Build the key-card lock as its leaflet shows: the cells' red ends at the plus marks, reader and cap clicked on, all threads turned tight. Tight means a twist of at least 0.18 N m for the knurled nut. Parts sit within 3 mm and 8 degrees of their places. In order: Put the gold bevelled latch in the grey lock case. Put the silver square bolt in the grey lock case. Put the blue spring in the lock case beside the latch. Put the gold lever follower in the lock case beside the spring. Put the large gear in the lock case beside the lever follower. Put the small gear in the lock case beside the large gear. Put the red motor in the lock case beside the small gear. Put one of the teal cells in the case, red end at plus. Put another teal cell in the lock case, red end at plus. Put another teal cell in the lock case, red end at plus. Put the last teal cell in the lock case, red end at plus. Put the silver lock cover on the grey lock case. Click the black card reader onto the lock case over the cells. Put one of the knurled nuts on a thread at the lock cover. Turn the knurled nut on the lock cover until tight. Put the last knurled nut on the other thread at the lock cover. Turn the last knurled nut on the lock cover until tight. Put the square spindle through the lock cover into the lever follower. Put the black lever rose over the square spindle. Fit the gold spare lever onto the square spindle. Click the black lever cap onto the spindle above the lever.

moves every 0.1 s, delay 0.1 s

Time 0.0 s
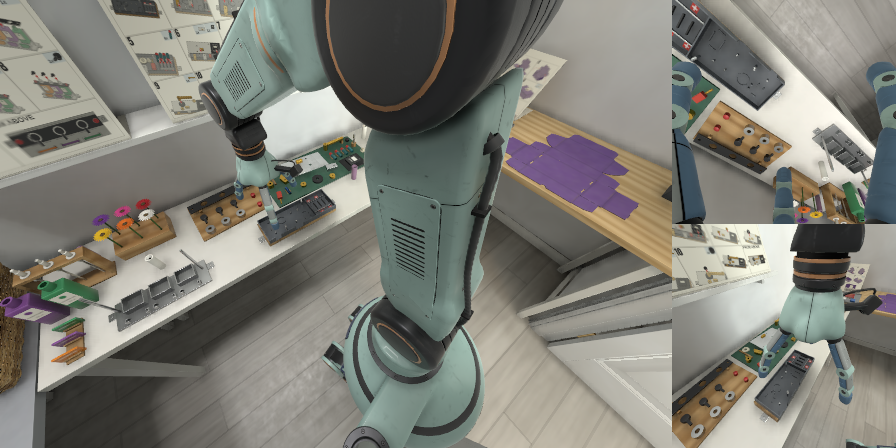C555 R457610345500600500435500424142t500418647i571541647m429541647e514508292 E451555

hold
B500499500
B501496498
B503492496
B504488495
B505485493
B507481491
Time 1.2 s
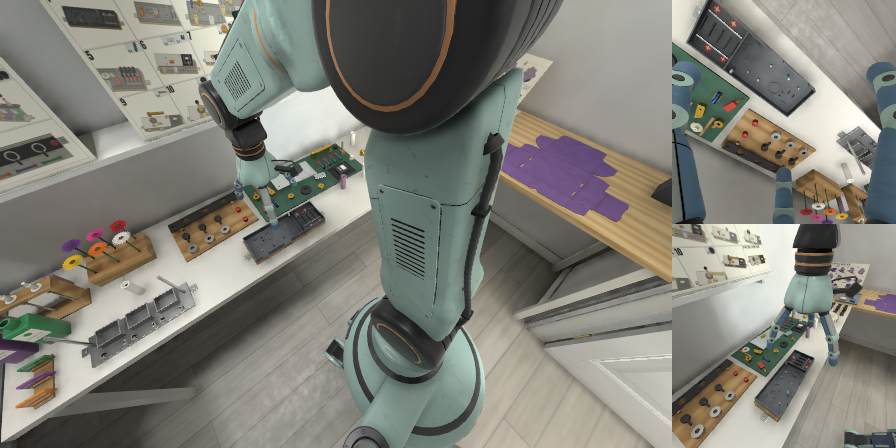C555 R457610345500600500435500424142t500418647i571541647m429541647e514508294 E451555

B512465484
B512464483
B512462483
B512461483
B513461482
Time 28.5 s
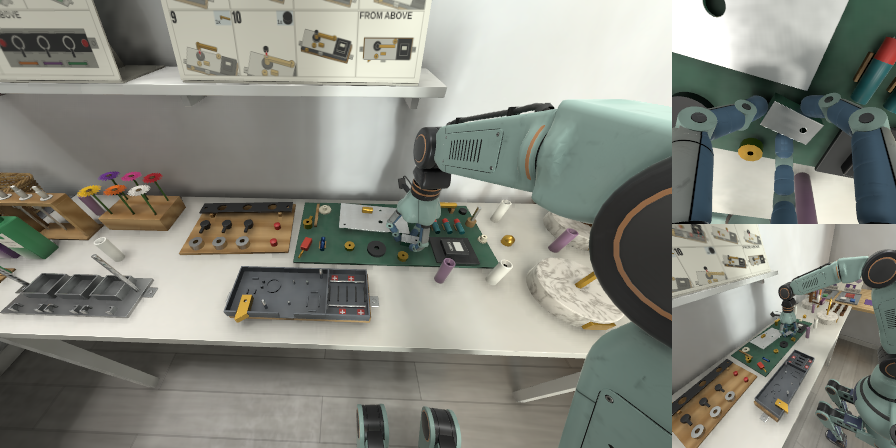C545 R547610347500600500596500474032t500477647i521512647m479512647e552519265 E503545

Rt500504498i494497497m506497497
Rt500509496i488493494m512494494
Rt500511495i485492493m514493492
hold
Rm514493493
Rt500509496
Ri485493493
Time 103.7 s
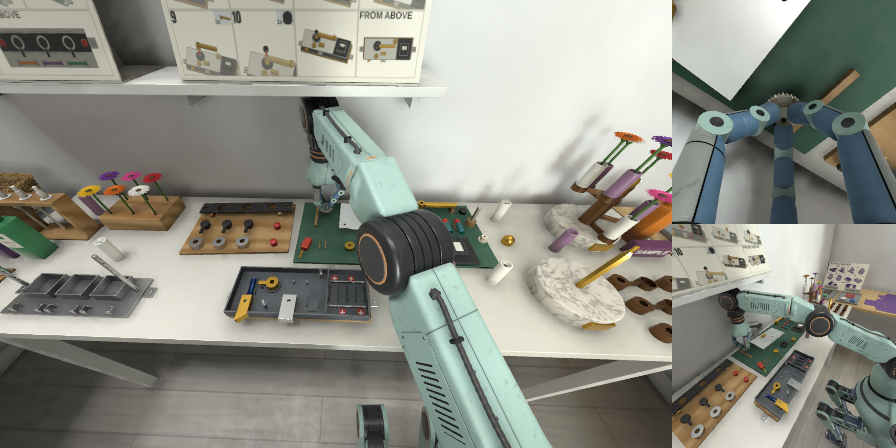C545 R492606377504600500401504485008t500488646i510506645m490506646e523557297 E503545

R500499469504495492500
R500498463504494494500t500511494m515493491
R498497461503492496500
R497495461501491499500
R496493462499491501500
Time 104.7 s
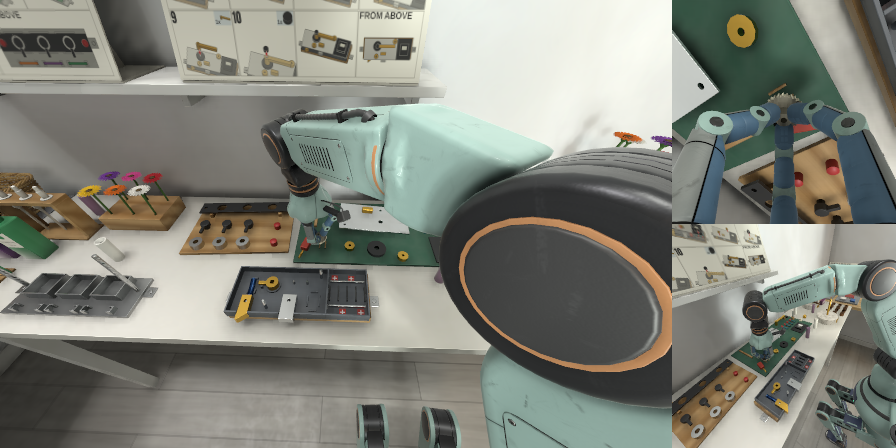C545 R487601340509599507411511457008t500488646i510506645m490506646e533522267 E503545

R489492468496491504500
R488494469497492504500
R488497471497492503500
R489500472497493502500
R490502473498495502500
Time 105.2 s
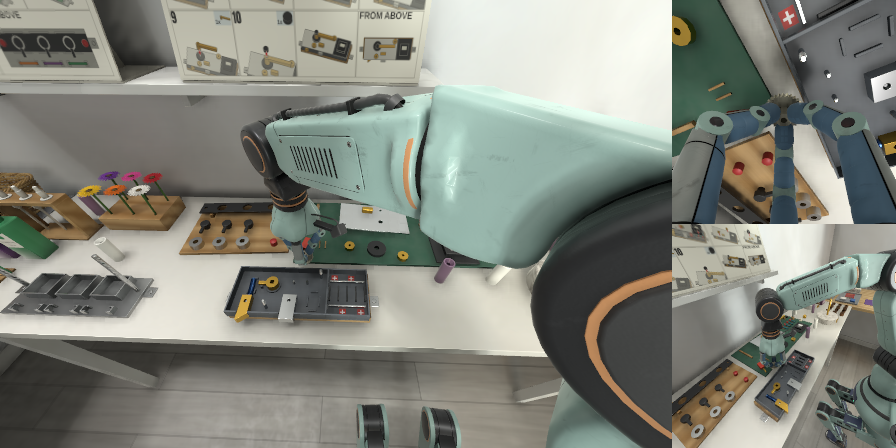C545 R481597323502600502419503442008t500488646i510506645m490506646e537517259 E503545

R492502477498497502500
R494502483498498501500i487492492m515492491
R496501491
hold
hold
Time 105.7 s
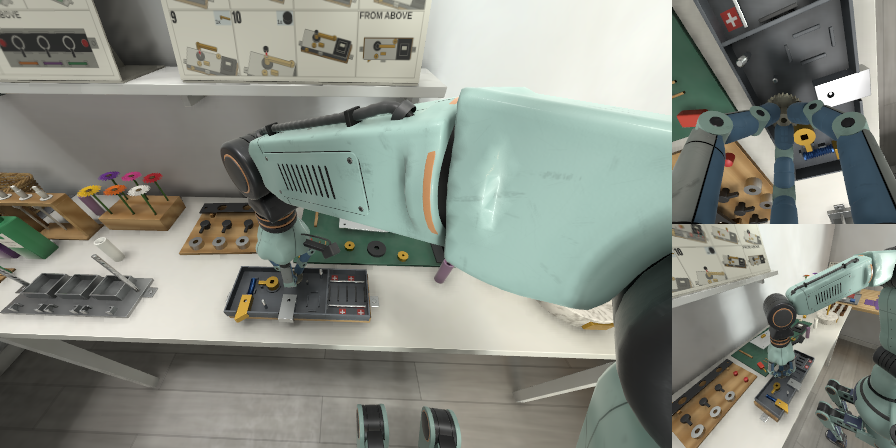C545 R478598313501600499421500438008t500488646i510506645m490506646e539515256 E503545

hold
hold
R500501500
R500504500
R499505500
R499505500
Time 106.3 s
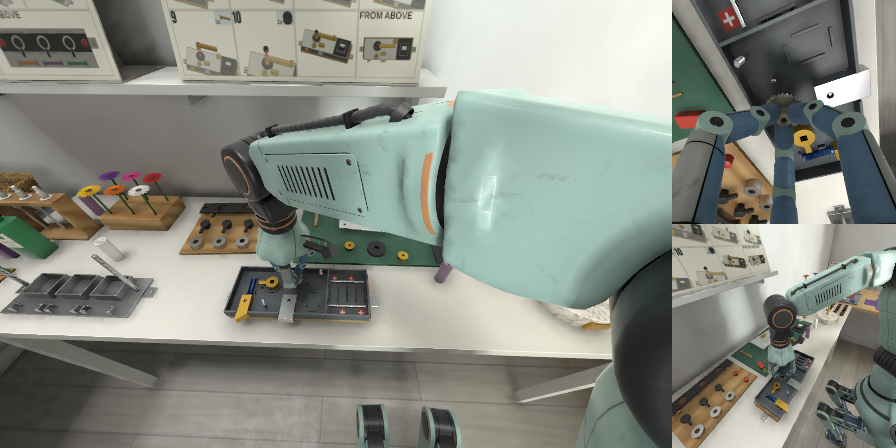C545 R477600313500600499421500439008t500488646i510506645m490506646e538516256 E503545

R500505499
R500505500
R500505500
R500505500
R500506500
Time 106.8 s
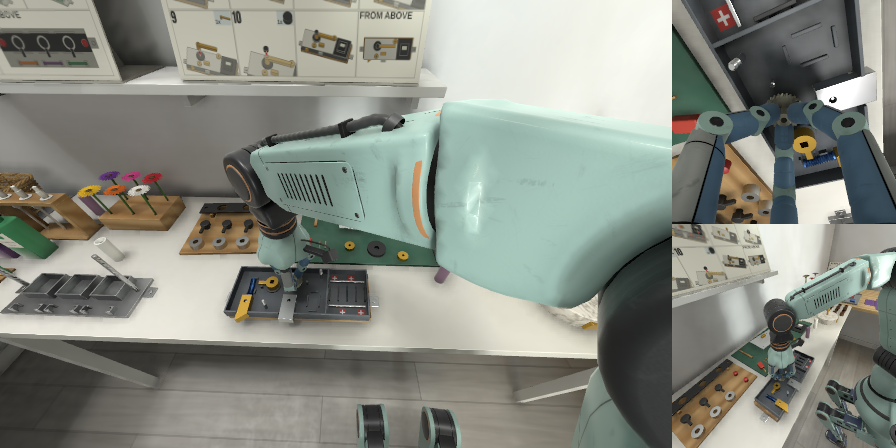C545 R477602313500600499421500439008t500488646i511506645m490506646e538516257 E503545

R500505500
R500504500
R501503500
hold
R500501499
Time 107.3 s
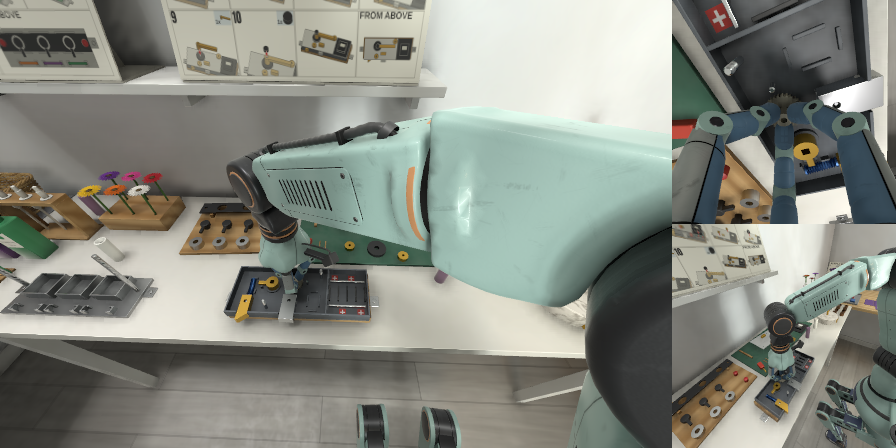C545 R477604313500600499421500439008t500488646i511506645m490506646e538516257 E503545

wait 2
Rt501508496i490494494m512494493
Rt500503499i496498498m504498498
Rt500499500i501500500m499501500
Rt500497500i503502500m497502500
Rt500495500i504502500m496502500
hold
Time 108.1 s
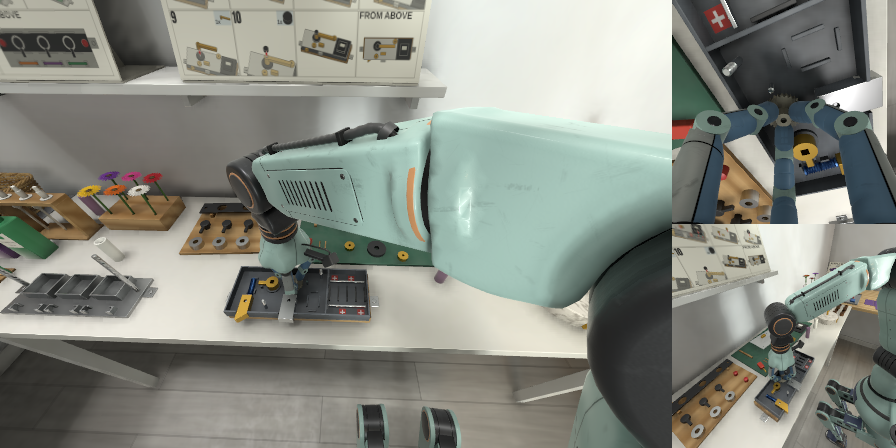C545 R477604313500600499421500439014t500485646i513507646m487508646e538516257 E503545

Rt500497500
Rm498501500
R500500501
R500498501
R500495500
R500491500i501501501m499501501
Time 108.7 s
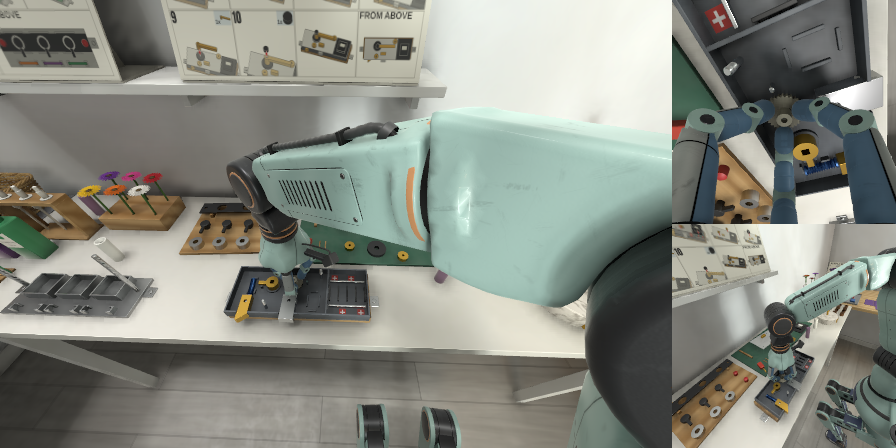C545 R477604313500600499421500439019t500482646i515508646m485509646e538516257 E503545

R501489500t500499501
R506489502500501501500i502501501m499501501
R512489504500502501500i501501500m499500500
R520490506500505500500t500499500
R525492508500508500500
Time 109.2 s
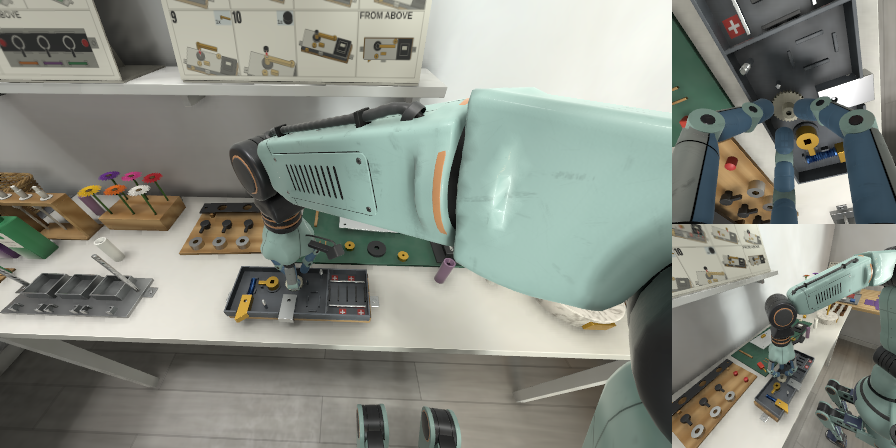C545 R481598314499600499420499440022t500481647i517509647m484510646e541514255 E503545

R531494510500510500500
R535495511500512499500
R539496511500515499500
R542498512500516500500
R546499513500517500500
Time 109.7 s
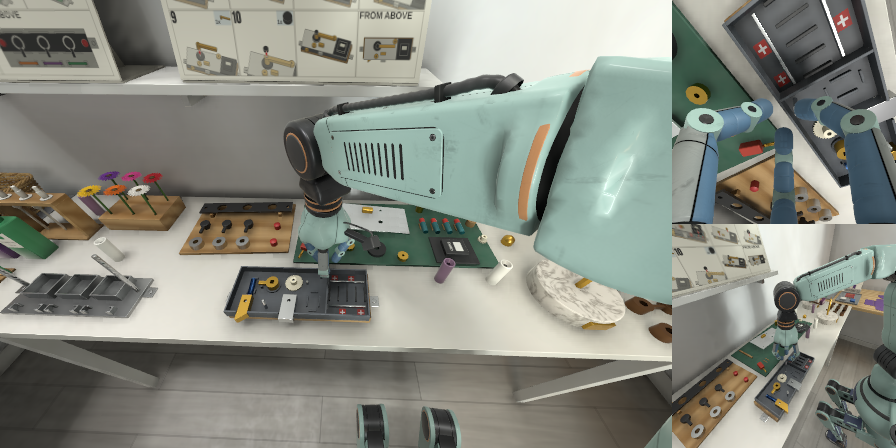C545 R500595320499600499408499460023t500480646i517510646m483510646e548512250 E503545

R548501513500519499500
R550501513500520499500
R552502514500521499500
R553503514500522499500
R555504514500522499500
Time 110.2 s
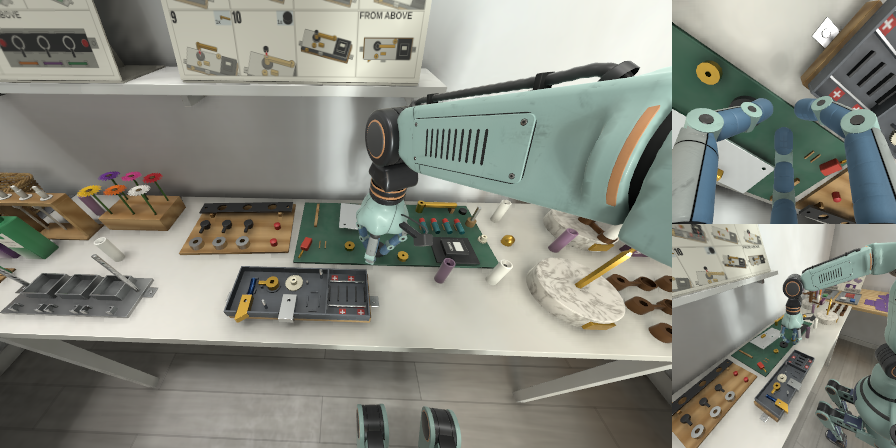C545 R527596328498600499400498497023t500480646i517510646m483509646e552511248 E503545

R555504515500522499500
R554504515500522498500
R554505515500521498500
R553506515501521499500
R551506514501520499500
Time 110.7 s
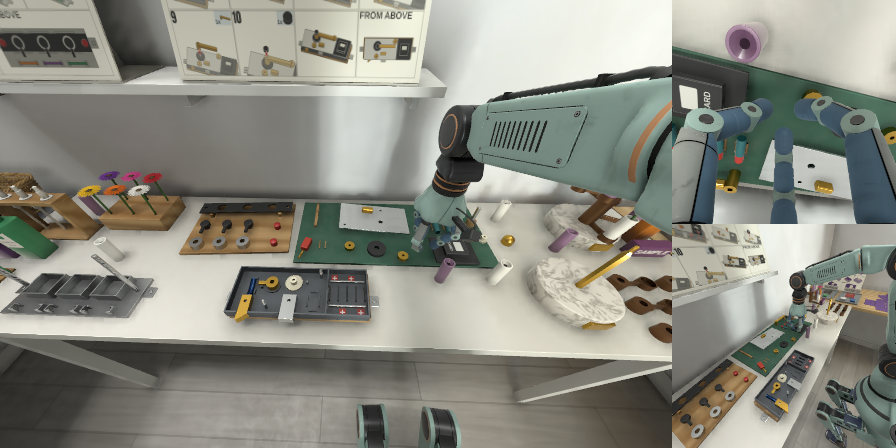C545 R556598335499600499407499536023t500480646i517510646m483509646e554513253 E503545

R550506514500520499500
R546505514500518499500
R544506513500517499500
R540506512500515499500
R537505511500513499500
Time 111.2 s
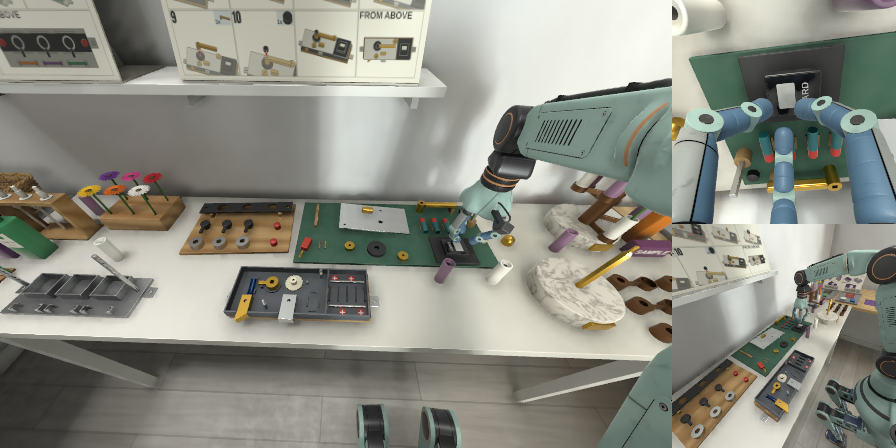C545 R582601343499600499425499566023t500480646i517510646m483509646e560518263 E503545

R532505510500511499500
R527505510500509499500
R521504509500506499500
R515503507501504499500
R508502504
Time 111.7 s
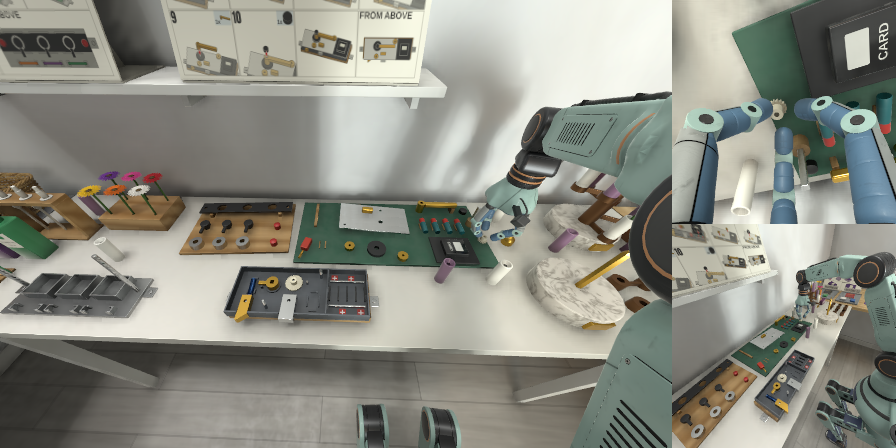C545 R597604348499600499437500578023t500480646i517510646m483509646e566523270 E503545

hold
hold
hold
R499502501
R499505502
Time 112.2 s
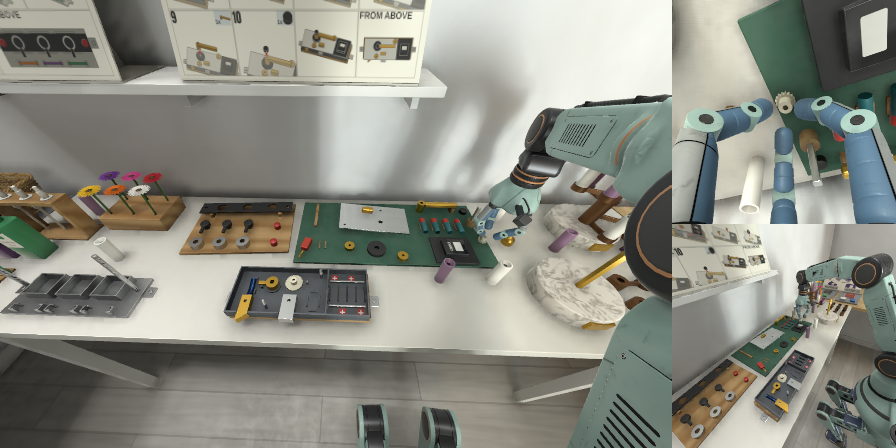C545 R598604349500600500438500579023t500480646i517510646m483509646e566523271 E503545

R499508501
R500509500
R500509500
R500508500
R500506500
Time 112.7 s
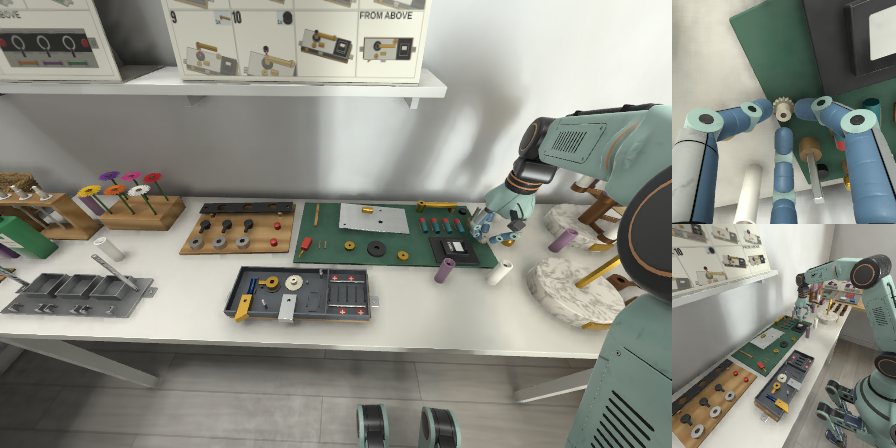C545 R598609349500600500438500579023t500480646i517510646m483509646e566524272 E503545

R500504500
hold
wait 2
Rt500505500i496498500m504498500
hold
Rt500505500i496498500m504498500
